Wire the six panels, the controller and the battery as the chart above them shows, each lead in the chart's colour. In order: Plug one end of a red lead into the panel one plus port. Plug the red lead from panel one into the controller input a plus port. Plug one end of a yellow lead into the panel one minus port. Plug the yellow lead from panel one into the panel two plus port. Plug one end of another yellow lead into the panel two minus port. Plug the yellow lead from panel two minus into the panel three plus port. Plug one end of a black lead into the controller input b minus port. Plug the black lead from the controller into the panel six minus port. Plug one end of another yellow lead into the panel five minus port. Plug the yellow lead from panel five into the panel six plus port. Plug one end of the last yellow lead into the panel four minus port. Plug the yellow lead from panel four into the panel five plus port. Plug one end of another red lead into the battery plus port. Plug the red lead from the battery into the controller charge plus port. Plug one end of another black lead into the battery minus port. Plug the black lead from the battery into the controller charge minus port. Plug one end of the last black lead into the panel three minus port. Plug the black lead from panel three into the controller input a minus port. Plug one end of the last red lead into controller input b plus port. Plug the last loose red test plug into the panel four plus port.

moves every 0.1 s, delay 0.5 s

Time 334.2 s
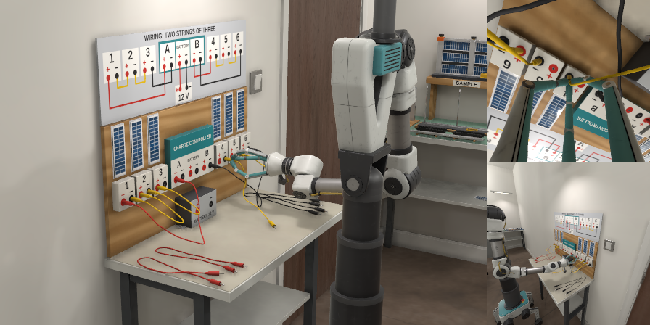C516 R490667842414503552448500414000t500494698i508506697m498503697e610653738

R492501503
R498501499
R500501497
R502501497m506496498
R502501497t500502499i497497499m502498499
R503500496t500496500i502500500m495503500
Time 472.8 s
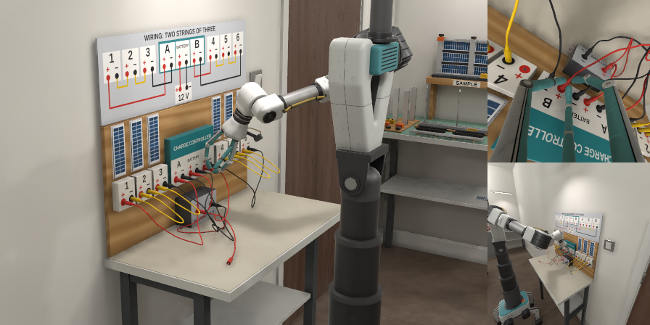C516 R473667813452584527451500413013t500487700i512507700m490506699e595589815

R504511495519500532500i499498499
R503509495516500527500
R501506496511499518500
R500501497506500510500i501500500
R499499498t500505500i496498500m504498500
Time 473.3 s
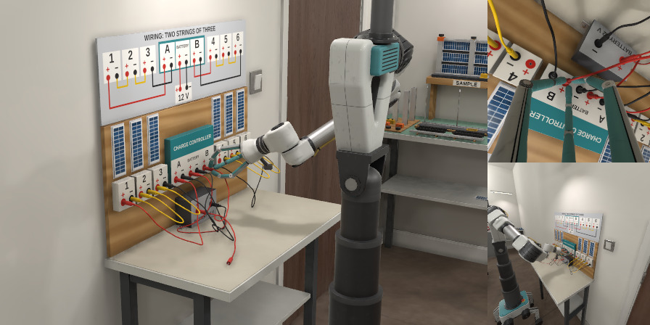C516 R474667813423544546449500414012t500488700i511507700m490506699e609604807

R499498499
Rt500505500m504497500
Rt500499500i501500500m504497500
Rm504497500
Rt500506498i494496498m505497498
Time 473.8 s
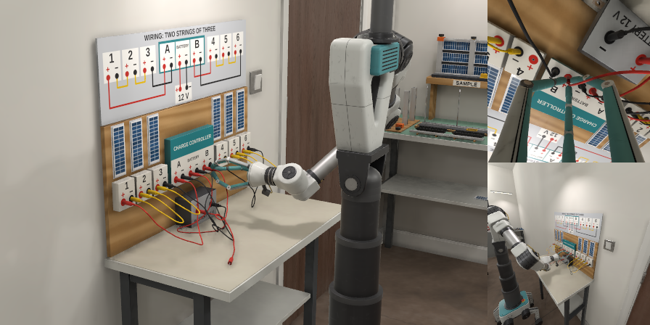C516 R475668813414505552448500414010t500488700i510505699m490506699e607616799

Rt500511497i489494496m508495496
Rt500510497
Rt500509497i490494496m508495496
R499498500t500510496i488492495m509495495
R498497501t500511496i487492494m510494495
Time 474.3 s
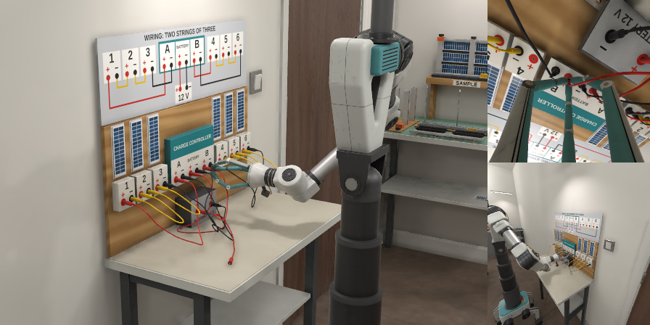C516 R474668813415503552448500415005t500490700i509505700m494503700e607617799

R497497502t500512496i485491494m512493495
R495497503t500512495i484490493m513492494
R494497504t500513495i483489493m514491494
R492497505t500514495i482488492m515491493
R491498506t500515494i480487491m516490492
R490499506t500516493i479486490m518489491
R491499506t500517493i478486490m519489491
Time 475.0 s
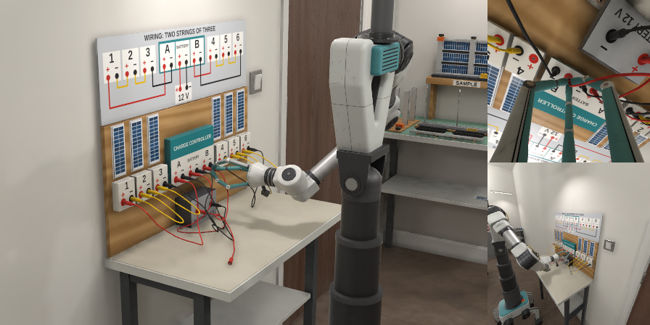C516 R474668813415504552448500415001t500493699i508506699m496503698e607617799

R489499508
R487499509
R487499510
hold
hold
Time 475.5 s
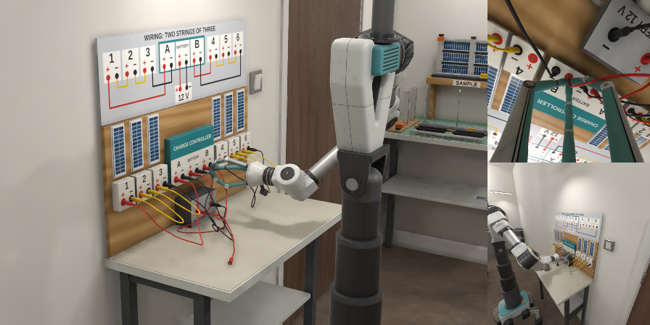C516 R473668814414504552448500414001t500494699i507506699m496503698e606617799

R493500504
R498500500
R501500498
R502500497
R503500496t500511496i485489493m513492494
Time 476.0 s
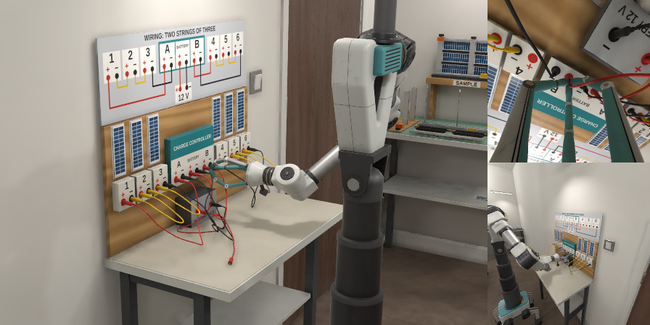C516 R473668814414504551449500414001t500494698i507506699m496503697e605617799

R504500496t500499499i498496498m500500499
R506499495t500491501i506501500m491505501
R509497494500500499500t500490501i508502501m490506502
R511491492497499494500t500491501i508503501m490506502
R511485491492497487500t500497501i504502501m496502501
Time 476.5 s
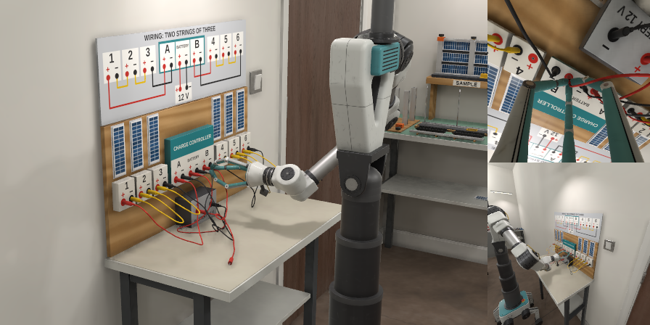C516 R473668814415503552448500414001t500494698i507506699m496503698e606617799

R513480487488491477500
R514477481485486471500t500501500i499500500e529439528
R514478476486482469500m501500500e523435527
R512482472487482470500e514441523
R510486470489482470500
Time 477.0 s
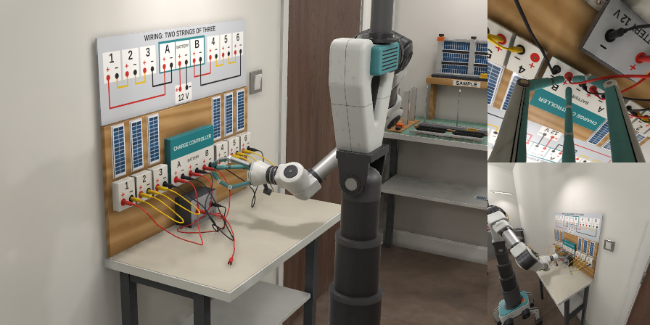C516 R476667812415508551448500414021t500483699i514508700m485508700e609616800

R508489468491482471500
R506493465493481470500
R506497461495479468500
R504499456496478467500
R504502452498476465500
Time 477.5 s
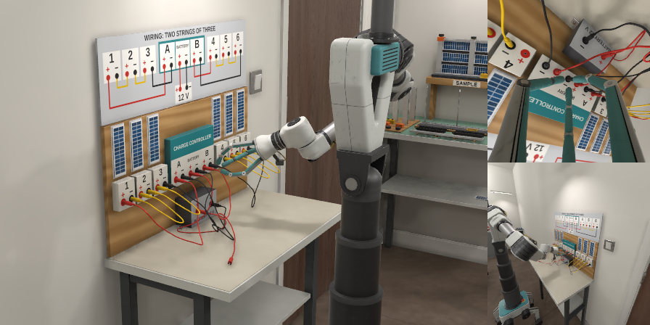C516 R482662803419551528467500406020t500483700i514508700m486508700e618594810

R503504448501476465500
R502506446503475465500
R501508444506475466500t500504500i497498500m503498500
R501510442507475470500t500504499i495497498m504497498e409497486
R502512438508473477500t500509497i488493496m512493496e417500480
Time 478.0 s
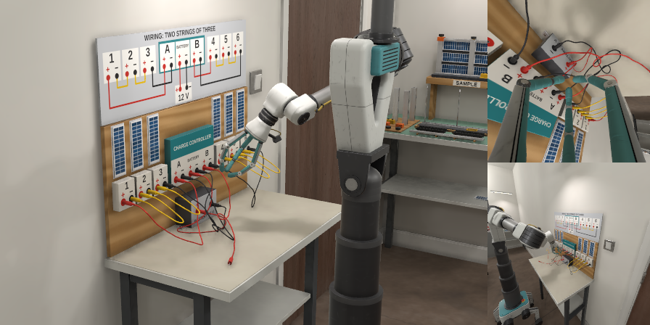C516 R486662784449586501500500400020t500483700i514508700m486508700e604580817

R505517434506471486500t500502499i497498499m503498499
R507520432503469494500t500506498i492495497m508496497
R507523431501467498500t500497502i505503502m495503502
R507525432500466500500t500497502i505503502m495503502
R505528434500465500500
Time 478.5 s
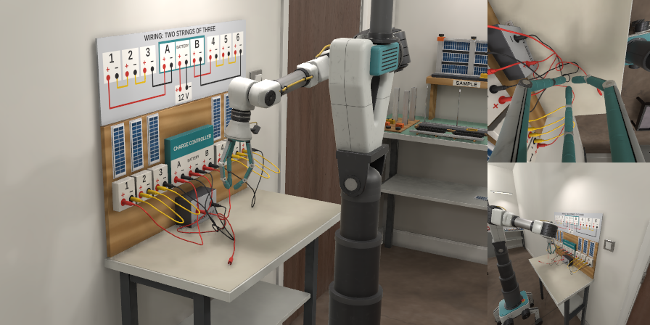C516 R489667763491600497533500406012t500487699i510506699m489506699e574578816

R504529438499465500500
R503529448499467500500
R502526459499472500500
R502523473500479500500
R501517484500486501500
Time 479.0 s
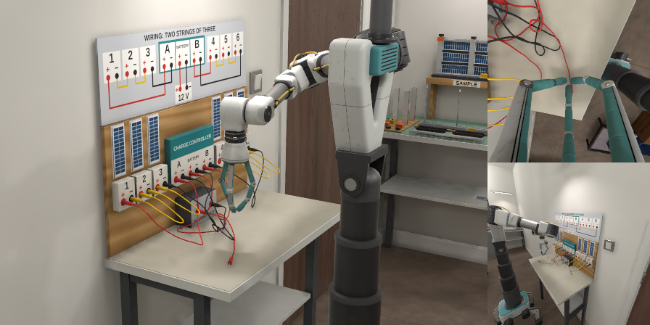C516 R492676734500600500573500432010t500488699i510506699m490506699e549584805

R501511493
hold
hold
hold
R500501500500499500500
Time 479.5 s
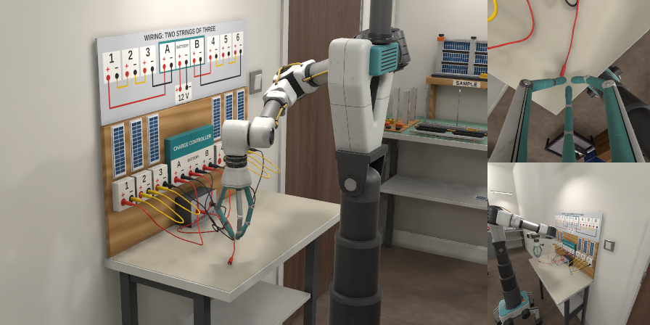C516 R493688716501600500595499468012t500488700i511506699m489506699e536592793

R497512506500495500500
R493524513501490500500
R491533516501489500500
R492535513501490500500
R496528507500494500500
R498519502
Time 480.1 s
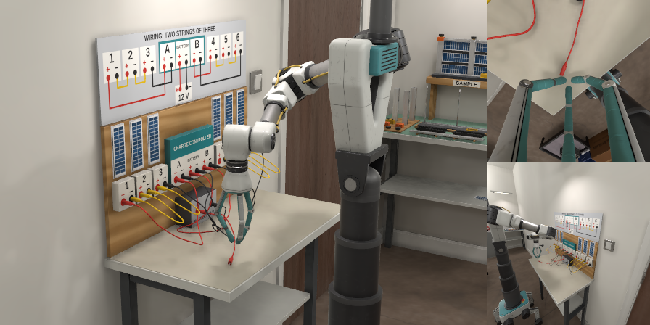C516 R493690715500600499596500472012t500488700i511506699m489506699e535593792

R500512500
R500509499
hold
Ri498499500m501498500
Ri496498500m503497500
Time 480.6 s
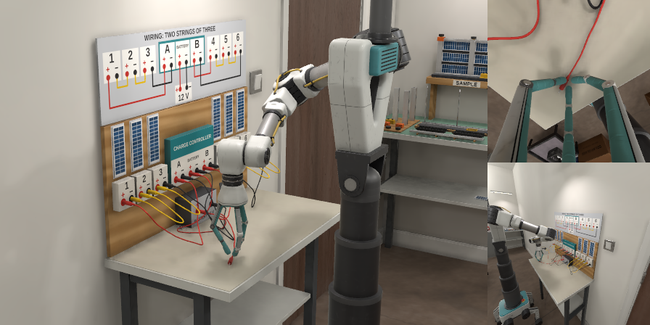C516 R490703720500600500599500485012t500488700i511506699m489506699e536596791

hold
Ri496498500m503497500
Ri496497500m504496500
Ri496497500
R500500500i501500500m505496500
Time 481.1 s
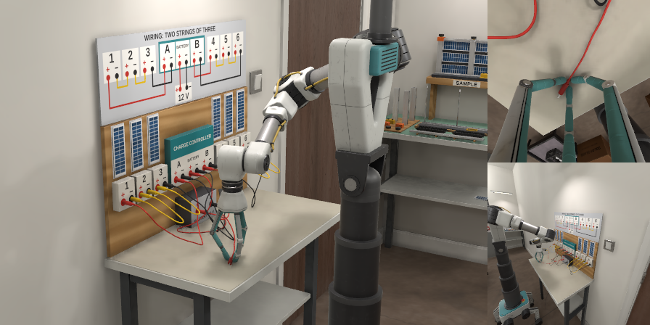C516 R490706721500600500599500486013t500487700i511506699m489508699e537598790

R500500500m505496499
Rm505495499
Rm506495499
hold
Rt500505498i496498498m505496497
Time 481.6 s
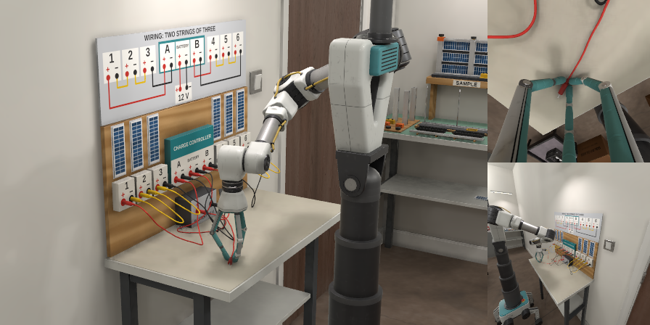C516 R490706720500600500599500486008t500486700i505503700m491507700e537598790

Rt500509497i491495496m510493495
R500500500t500511496i489494495m511492494
Ri491495497
Rt500509497
hold
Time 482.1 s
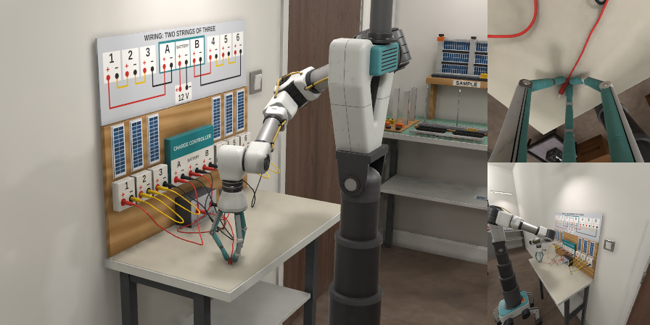C516 R490706720500600500599500486008t500485700i507504700m493506701e537598790

hold
R501497499
R501495499
R500493499
R500490499
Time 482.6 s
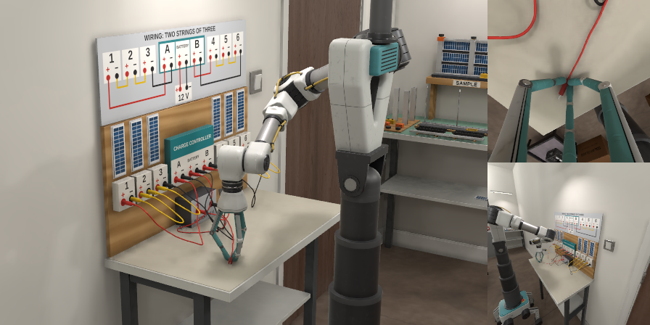C516 R490707721500600500599500486003t500487699i504502698m495506699e537598790

R500486499
R501482500e499487506
R504478505
R508474513500501500500
R511467524500507500500
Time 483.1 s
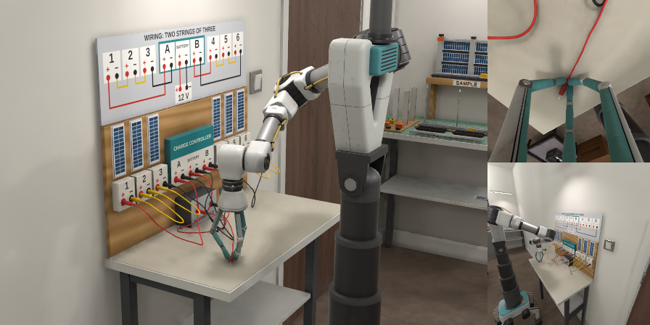C516 R490705721500600500599500486003t500487699i504502698m495506699e537598791

R514461534500514500500
R515456545499522500500
R515454553499527500500i491495496m509491496
R513455560499532500500
R512458563499534500500
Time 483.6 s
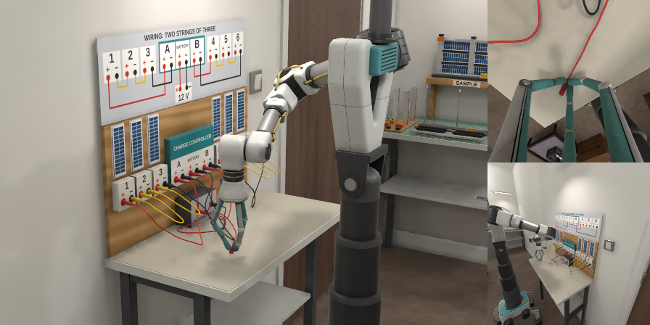C516 R491698723500600500599500485003t500487699i504502698m495506699e537592794

R509462564498535500500
R507465565499536501500i493496497
R505469564499537501500e552478516
R504472565499538502500e549479512
R502476565499539502500
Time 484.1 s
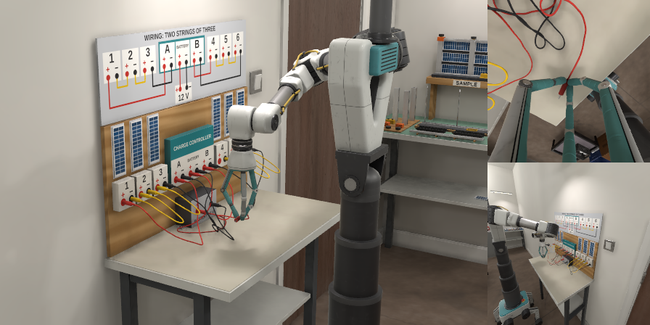C516 R496680742499600499589500455003t500487699i503502698m495506699e555581809

R500479565500539502500
R499483564500539502500
R497486564501539502500t500507498i494497498m508493496
R495489564501540502500
R493493564501540502500
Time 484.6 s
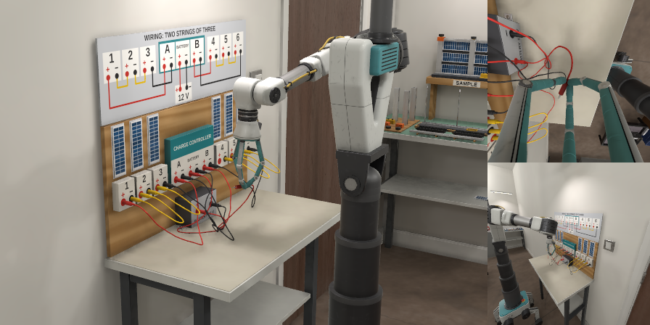C516 R499666771496600497553499415003t500487699i503502698m495506699e578571818

R491499562501541502500e504499500
R488505560501540503500e497500500
R486512553502535502500
R484517544502528502500
R484519530502518501500
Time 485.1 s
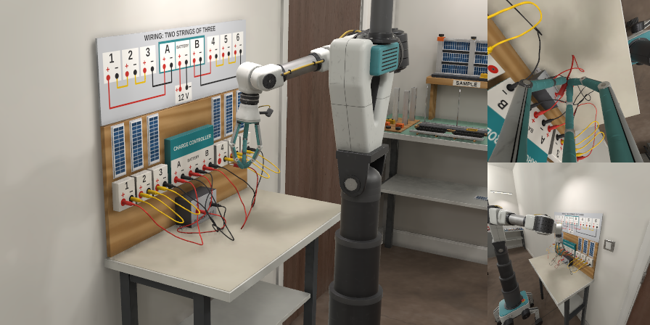C516 R498659799492600500497500400003t500488699i503502698m495505699e591567819

R487518519
R492512508
hold
hold
hold
